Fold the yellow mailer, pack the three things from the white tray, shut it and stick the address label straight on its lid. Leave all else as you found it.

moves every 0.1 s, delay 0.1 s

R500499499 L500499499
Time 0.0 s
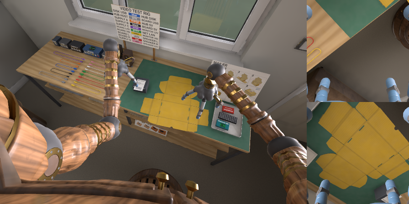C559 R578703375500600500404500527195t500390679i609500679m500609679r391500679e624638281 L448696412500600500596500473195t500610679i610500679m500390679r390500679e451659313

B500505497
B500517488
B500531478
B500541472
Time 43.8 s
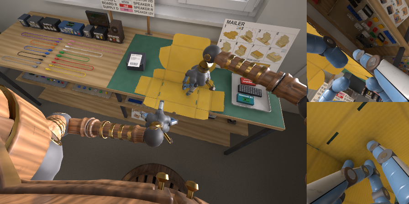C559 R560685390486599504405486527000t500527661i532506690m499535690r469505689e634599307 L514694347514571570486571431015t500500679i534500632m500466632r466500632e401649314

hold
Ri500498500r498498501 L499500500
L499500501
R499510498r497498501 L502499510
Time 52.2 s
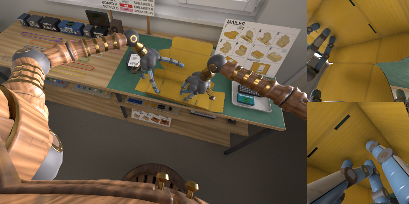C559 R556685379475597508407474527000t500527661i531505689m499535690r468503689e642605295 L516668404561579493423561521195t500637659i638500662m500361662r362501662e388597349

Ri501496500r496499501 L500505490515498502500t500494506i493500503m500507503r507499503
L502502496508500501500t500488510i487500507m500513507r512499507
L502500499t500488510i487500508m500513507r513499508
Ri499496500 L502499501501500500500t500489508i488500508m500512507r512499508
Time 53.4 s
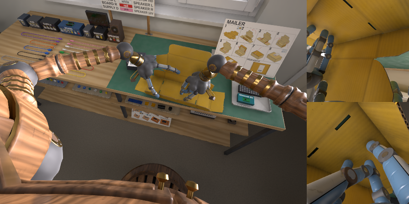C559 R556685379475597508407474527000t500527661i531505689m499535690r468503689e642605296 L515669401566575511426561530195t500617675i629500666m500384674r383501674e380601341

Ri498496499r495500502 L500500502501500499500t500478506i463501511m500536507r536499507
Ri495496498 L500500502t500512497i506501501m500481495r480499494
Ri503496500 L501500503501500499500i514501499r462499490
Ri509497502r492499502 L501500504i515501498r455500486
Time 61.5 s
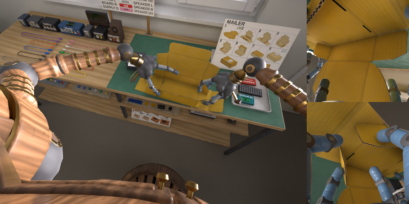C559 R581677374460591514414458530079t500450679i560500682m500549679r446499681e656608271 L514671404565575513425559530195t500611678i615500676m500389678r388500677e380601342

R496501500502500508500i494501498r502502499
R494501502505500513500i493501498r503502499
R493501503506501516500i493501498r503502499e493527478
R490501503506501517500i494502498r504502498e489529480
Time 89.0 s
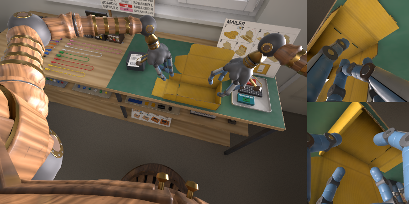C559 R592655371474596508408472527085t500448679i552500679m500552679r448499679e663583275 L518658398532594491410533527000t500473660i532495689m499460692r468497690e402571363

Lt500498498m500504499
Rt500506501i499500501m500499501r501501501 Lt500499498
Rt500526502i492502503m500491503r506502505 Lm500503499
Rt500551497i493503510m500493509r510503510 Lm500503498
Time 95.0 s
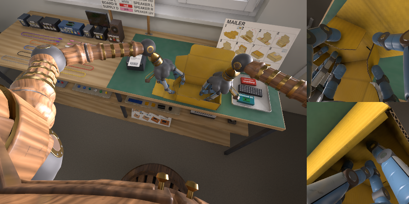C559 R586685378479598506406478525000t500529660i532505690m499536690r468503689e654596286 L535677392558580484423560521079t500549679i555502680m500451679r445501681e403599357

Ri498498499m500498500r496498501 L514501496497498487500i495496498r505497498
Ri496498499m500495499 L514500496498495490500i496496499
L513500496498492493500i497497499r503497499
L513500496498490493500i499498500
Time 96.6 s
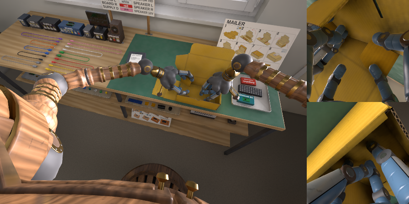C559 R586685378479598506406478525000t500526661i532505690m499535690r469503689e653596286 L550676391583556504444583497079t500549679i551499679m500451679r452500679e399618345

Rt500503498m500498500 L490500499500507503500i500502500r496500501
Rt500503498i499498500m500496500r494498501 L480498501501511505500e496487507
Rt500504498i500498500r493497502 L471495504501514506500e494485506
Rt500504497i501498500m500498500 L465493507501515506500r498500500e494487504
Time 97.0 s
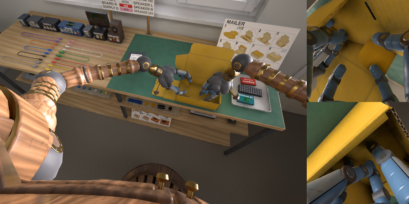C559 R586685378479598506406478525000t500527661i532506690m499535690r469504690e653596286 L546676391581559497441581502079t500549679i550500679m500451679r449500679e397615346

Rm500497500 L463493508501516506500r500500499e496487505
Ri500498500 L461493508500513506500i499499500r502500500e493485505
Rt500502498r492497502 L457493509501507507500r502500500e485481502
Rt500502498m500497499 L453493511502502507500r502500500e479479498
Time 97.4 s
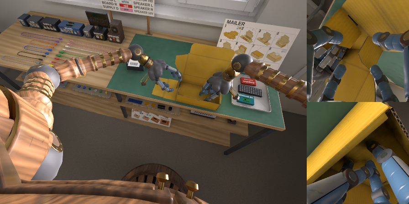C559 R586685378479598506406478525000t500528661i532506690m499537691r469504690e654596286 L529673393573566482436575516079t500549679i551501679m500451679r449500679e394609347

Rt500502498m500495498r491497502 L452495511501500508500e479479496
Rt500502498r494497501 L461504509501500507500e487488496
Rr495497501 L481518504e499502498
Rt500501499i501498500m500499500 L497525501
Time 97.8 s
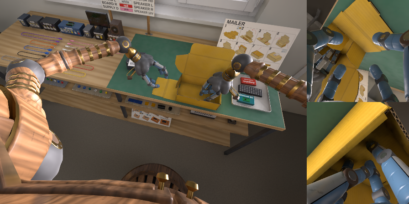C559 R586685378479598506406478525000t500528660i531505690m499535690r469503690e654596286 L510672398566574483429568519079t500549679i550500679m500451679r450500679e384602345

Rm500499500r492497501 L503519499
L502511499500500501500
Rm500499500r490497502 L500506499
L500504499
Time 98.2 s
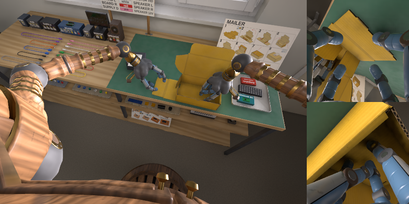C559 R586685378479598506406478525000t500528660i532505689m499536690r469503689e653596286 L509681398565574483428567519079t500549679i550500679m500451679r450500679e386606344

Lt500502500
Lt500504501
Rm500497500r491498501 Lt500505501
hold
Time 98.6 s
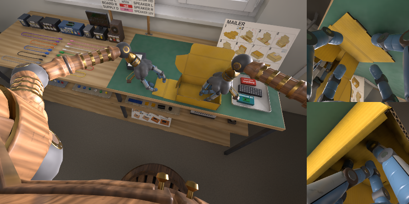C559 R586685378479598506406478525000t500528660i532505689m499537690r469503690e654596286 L509681399564575483428566520076t500547678i550500679m500451679r450500679e386606344

Rm500496499r488498502 L504501499t500506501
Rm500495499r490498502 L509500500500501500500t500506501
Rr492498502 L512500500500502500500t500506502
Rm500496499r491498502 L511501499
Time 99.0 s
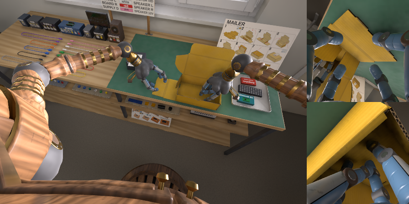C559 R586685378479598506406478525000t500527661i532505689m499536690r468503689e654596286 L511681399564575482428566520079t500549678i550500679m500451679r450500679e388606345

L508501498
L508502498t500504501
Rt500501499i500499500 L508502498e505503502
Rm500497499r490499502 L507501497e503503501
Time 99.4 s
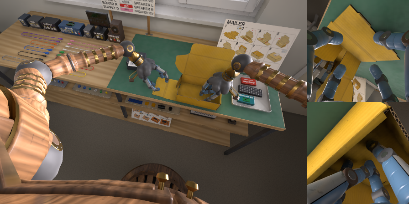C559 R586685378479598506406479525000t500527661i532504689m499535690r468503690e654596286 L513680399562576482427565521082t500552679i550500679m500451679r450500679e390605347

Ri501500500 L507499497t500501501e503505500
Rm500498500 L508496497t500500501e503505499
L509492497t500498501e503502501
Ri499499500m500499500 L511487496t500495500e502499502
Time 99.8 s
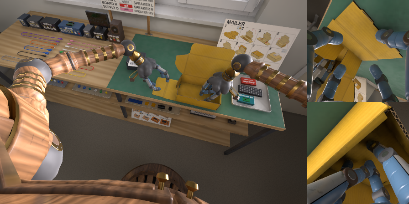C559 R586685378479598506406479525000t500527661i532505689m499536690r469503689e654596286 L514679398562576482427565521088t500558680i550500679m500451679r450500679e390603348

Rm500496499 L513483496t500490499e503498503
Rt500500499 L517481495t500485498e505496505
Ri499500500 L518485494t500482497e506499504
Rr489500502 L515493494t500479496e505506501
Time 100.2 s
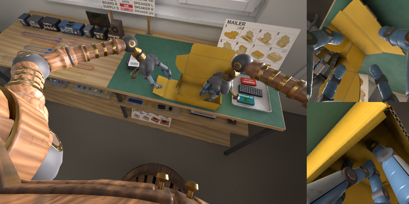C559 R586685378480598506406479525000t500527661i532504689m499535690r468502690e654596286 L517672398561577483426564521093t500563681i550500679m500451679r450500679e390599350

Rt500502499i500501500 L512499495499501495500t500477496e504511498
Lt500477496
Rt500502499r490501502 Lt500479496
Rt500500499i500501501 L510506496t500484496
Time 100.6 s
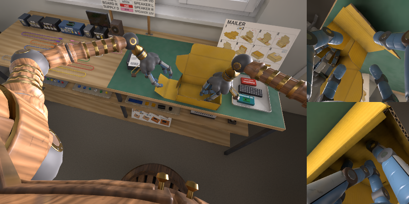C559 R587685378480598506405479525000t500527661i531504689m499535690r468502690e654596286 L517669398560578483425563521077t500547678i550500679m500451679r450500679e391596352

Rt500501499r490501502 L502512498t500493499
Rt500500499i501501501m500498499 L492515501t500505503
Rt500505495i500499500 L488514503t500513507
Rt500504496i497499499r489498502 L490511502t500517508
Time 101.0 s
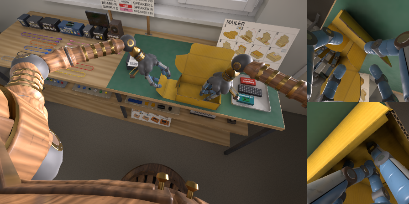C559 R586685378479598506406478525000t500527661i531507690m499535690r469505690e654596286 L514672398562576482427565521061t500531673i550500679m500451679r450500679e389599349

Rt500506495i494499498m500501500 L492505501t500515506
Ri505499501m500498500 L492498502497497499500t500511503e496500497
Rt500500499i509499502m500497500r486497502 L492494502490489500500t500505500e496496499
Rt500500499 L492494501483483501500t500501499e496497498
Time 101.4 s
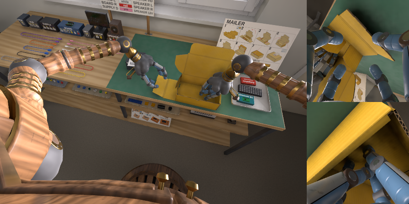C559 R586685378480598508406478525000t500530658i521506687m499537690r470506689e654596285 L510674399564575481428567518079t500549680i550500679m500451679r450500679e386602346

Rm500495499r486496503 L493494501480480502500
Rt500502499i511500502m500498499r490496502 L494494501479479502500
R498509498t500501499i512500502m500498499 L495494500479480502500
Rt500501499i512500501r488496503 L495497500481481501500e497499499
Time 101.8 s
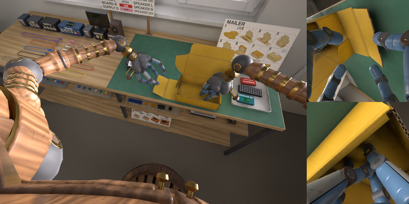C559 R586685378480598508406478525000t500528660i524505688m499536690r470504689e654597285 L507671400568570480427563472080t500550679i550500679m500451679r450500679e384600345

Ri513500501r486496503 L496506500485485501500
R498509498498500500500t500502498i514501501r486496503 L498515499489490500500
Rr487496503 L501522499494495499500
Ri508500501m500498500r488496503 L501523499
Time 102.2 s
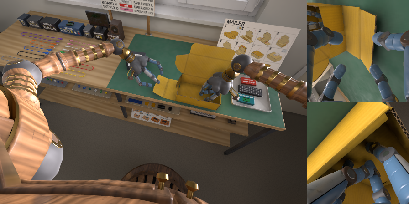C559 R586685378480598508406479525000t500528659i529505687m499536690r469504689e654596285 L505673400571567480435553447079t500550679i550500679m500451679r450500679e383602344

Rt500502498i508500501r487496503 L501513499
R499510498i507499502r485496503
Rm500498500r481496503
Rr480496503
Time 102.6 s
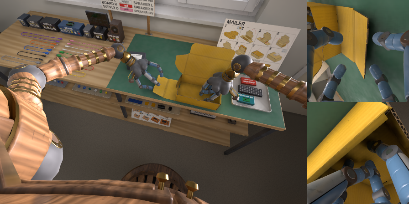C559 R586685378480598508406479525000t500529659i533506688m499536690r470504690e654596285 L506679400572566479436553445079t500550679i550500679m500451679r450500679e384606342

Ri506499502r484496503
Ri505499502
Rm500496499 L500500501
Ri504498502r484496502 Le502499502
Ri505498502r484496502
Ri504498502
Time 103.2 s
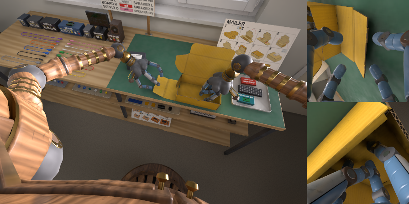C559 R586685378480598507406479525000t500529659i531506688m499536690r469504690e654596285 L506679400572566479436553445079t500550679i550500679m500451679r450500679e384606343

Rm500498500r486496502
Ri507498502r488496502
Ri509497502 L505498498
Ri510497502m500495499r487496503 L512496497
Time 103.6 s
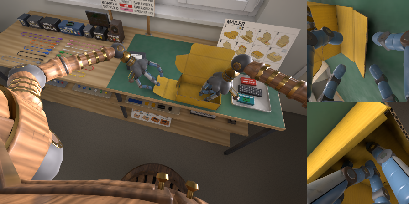C559 R586685378479598506406478525000t500529659i530506689m499537691r467503689e654596286 L506679400572566479436553445079t500550679i550500679m500451679r450500679e384606343

Rt500502499r489496503 L513493496
Rr487497503 L510491497e503495505
Rt500503497i510497502r488497503 L507491498e502494505
Rt500501499m500496499r487497503 L506492498e502495504
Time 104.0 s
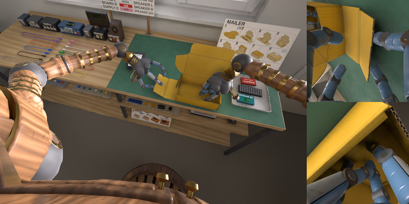C559 R586685378479598506406478525000t500529660i531506689m499537691r468503689e654596286 L510677399572566479436553445080t500550679i550500679m500451679r450500679e385604344

Rt500500499 L509492497500500498500e504499503
Ri510497503m500497499r485497503 L513493495
Rm500498499 L518503494499500498500
Rt500502498i511497503r483497503 L523516493499500498500
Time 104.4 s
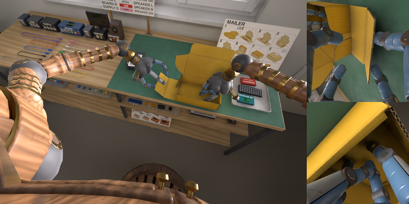C559 R586685378480598507406479525000t500528660i531506689m499536690r469503690e654596285 L514674398573565479436554445080t500550679i550500679m500451679r450500679e386603346

Rt500501499r486497502 L523512493499500497500
Rm500497500r487497502 L519495494
Ri513497502r490497502 L516481495500500498500e504491508
Rr482497502 L518474494e504486510
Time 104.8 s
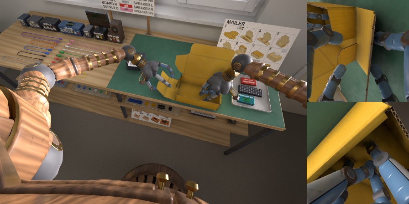C559 R586685378479598506406478525000t500528659i529506690m499536690r470503690e654596285 L523676395575562478438555444080t500550679i550500679m500451679r450500679e391608346

Ri514497502m500498499 L520473493
Ri514497502m500497499r481498502 L523473493500500498500t500499500r501499499
Rr482498503 L524477493r502499499
Rm500499500 L525482493r502498499
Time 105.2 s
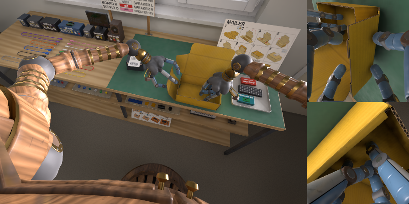C559 R586685378480598507406478525000t500528659i530506690m499536690r468503689e654596285 L531665393576561478439556444080t500550679i550500679m500451679r449501679e393602350

Ri516496502r482497503 L524487493e514493511
Rr483497503 L523492492r502498500e514495510
Ri517496502r485497503 L515496495e510499506
Rr486497503 L506498498r502499500
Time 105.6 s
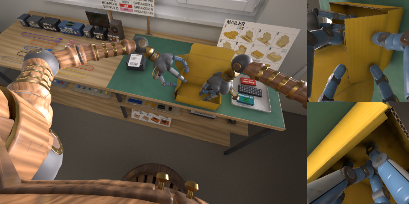C559 R586685378479598507406478525000t500528659i529506690m499537690r468503689e654596285 L541659390576561478439556444079t500549679i550500679m500451679r450500679e398599355

Ri518496502
Rt500502499i518496502r485497503
Ri518496501r484497503
Rt500503498i519496501 L492501502
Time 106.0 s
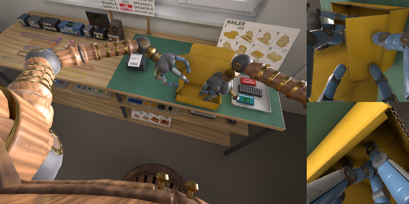C559 R586685378480598507406478525000t500528659i530506690m499537690r469503689e654596285 L543659389577561478439557444079t500549679i550500679m500451679r451499679e399598355

Rt500501499r484497503 L476503507
Ri515496500 L463507510e482507487
Ri514496500r483497503 L460511511r499501500e481508485
Rt500501499i512496501r481497503 L460511511e483509485
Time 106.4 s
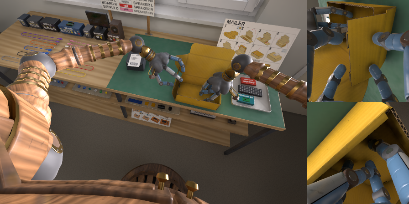C559 R586685378479598507406478525000t500529659i536505688m499537690r469504690e653596285 L535660391577561479439557444079t500549679i550500679m500451679r452499678e393600351

Rr484497502 L459507511499500499500e483509484
Ri507497503r483497502 L457503512499500498500e483506485
Ri506498503r486497502 L457502512499501498500e485505486
Ri505498503r491497501 L465509510
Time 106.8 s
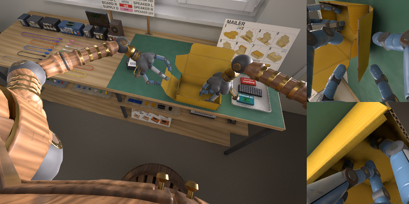C559 R586685378480598508406478525000t500529659i541504687m499537690r469504690e654597285 L517663397578559478441557444079t500549679i550500679m500451679r451500678e384603344

Ri505498503r482497502 L478520506
Ri505499502 L490529503500500500500
Ri504499502r481497502 L498532501e509516498
Ri504499502r490497501 L501525499e509510501
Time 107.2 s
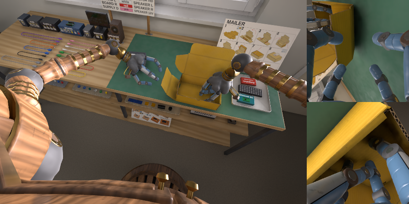C559 R586685378479598505406479525000t500529659i538504689m499537690r468504690e653596286 L504671401579557478441558444079t500549679i550500679m500451679r451500678e382609339

Ri503499502r481497501 L501511499
Rr481497501 L500502500
Ri504500501r481497501
Ri501500501r481497500
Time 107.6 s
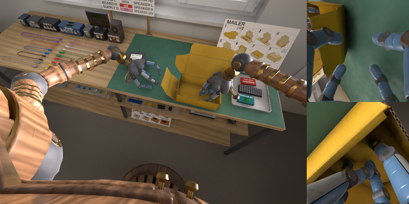C559 R586685377479598504406479525000t500529659i537504690m499537690r468503690e653596286 L504678401579557478441558444079t500549679i550500679m500451679r451500678e384612339

Ri500500501r489497499 L503496499
Ri499501500r485497499 L508491498
Ri503501501r487497499 L517489495
Ri500501500r485497501 L525491492499500499500e509500508
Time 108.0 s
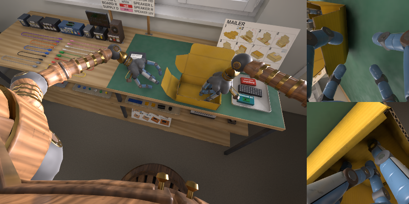C559 R586685377479598504406479525000t500529659i535504691m499537690r463503688e653596286 L505676400579558478441558444079t500549679i550500679m500451679r451500678e384611339

Ri500501500 L527494491499500497500e511503507
Ri502501500r491498502 L522495494
Ri500501500r492498503 L522493494500500498500
Rr493498503 L529491491
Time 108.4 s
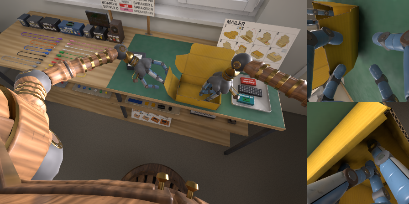C559 R586685377479598504406479525000t500529659i535505691m499537690r458503687e653596287 L515673397580556477443559443079t500549679i549500679m500451679r451500678e387611342

Ri503501500r494498503 L534491489e514497512
Ri500501499r494498503 L536492490i501500500e516495514
Ri499501499r495499503 L535495490500500501500e518495515
Rr495499503 L533500490501500503500e519494515
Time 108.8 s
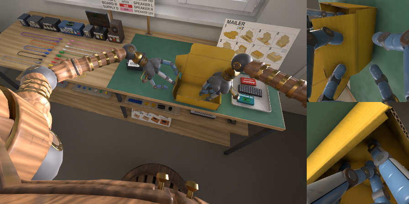C559 R586685378480598506405479525000t500529659i535505691m499537690r461503689e653596286 L530669393580555477443559443079t500549679i549500679m500451679r451500678e393610346

Ri502499500r494499502 L527503492502499506500e518486518
Ri504499500r494498502 L520505493503499510500m500499500e518475522
Ri505499500 L514507495504500513500e520465525
Ri507499500r492499502 L510508496505500516500
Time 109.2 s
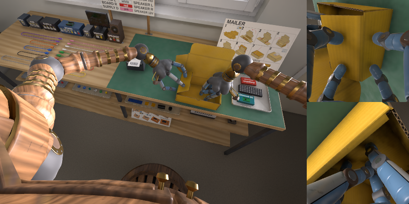C559 R586685378480598509406479525000t500529659i527506689m499537690r464503690e654596285 L541670390575562478438555444079t500549679i549500679m500451679r451500678e400603354

Ri508500501r495499501 L508508497505500518500
Ri505500501r497499501 L507509498505500518500i501500500
Ri507499501r498499501 L506510498505500518500e537459522
Rr498499501 L505510498505500517500e540463519
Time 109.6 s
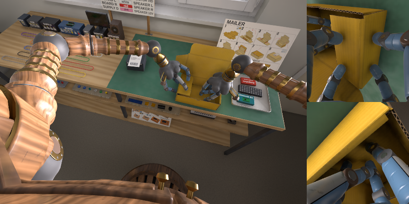C559 R586685378480598508406479525000t500529659i528506688m499537690r465503690e654596285 L544675389557580484426542448080t500549679i550500679m501450679r450500678e411585365

Ri508499501r496499501 L504506499504500513500r500500501
Ri506498501r500498500
Ri507498502r502498500 L500501500i499500500
Ri507497502 L499501500m499501500
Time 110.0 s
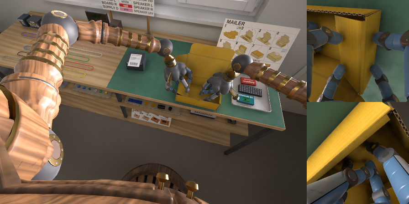C559 R586685378480598508406478525000t500529659i529507688m499537690r466504690e653596285 L545677389542590488419531450081t500550679i551500679m501449679r450500679e422574370

hold
R495507498i508497502r505498499 Li499501500r500500499
R487500500498500500500r497498500 L500501499500500502500m498501500
R480491502i508498502r505499498 L500501499501500502500i499501500
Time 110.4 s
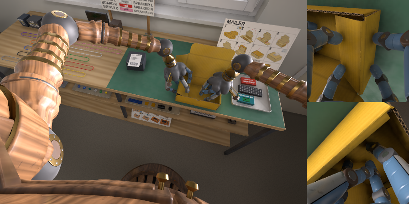C559 R586685378480598507406479525000t500529659i529505688m499537690r467503690e653596285 L545678388542590488419531450080t500550679i550500679m501450679r450500679e423574370

R478483504499501500500r498500500e492491517
R481480503500501502500i499501500r501501499 L499499499i499500500
R485484502502501508500i496502500r492502501
R488490502504500515500
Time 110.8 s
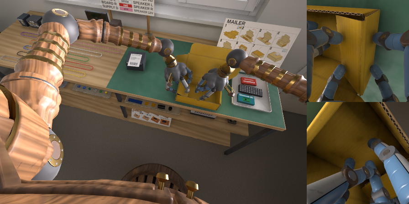C559 R577679379479598506406478526000t500529659i537503690m499537690r476502688e651593289 L545678388541591489419530450080t500550679i550500679m500450679r450500678e424572370

R491492502505500517500
R490494502505500517500 Lm499501499
R484499504505500518500e496529483
R480506505504500516500 Lm500501499
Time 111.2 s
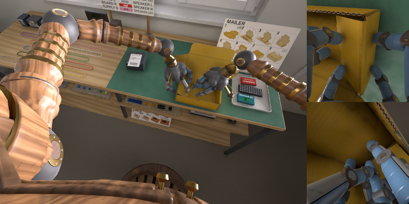C559 R572675380457590512414456524000t500529659i533505690m499537690r476504688e652603281 L545678388541591489419530450080t500550679i550500679m499450679r450500678e423572370

R481512505503500509500 Lm500501500
R482515504 L499499499499500499500t500500499
R481516504 L497494500498500494500
R478515504 L497489500497500489500
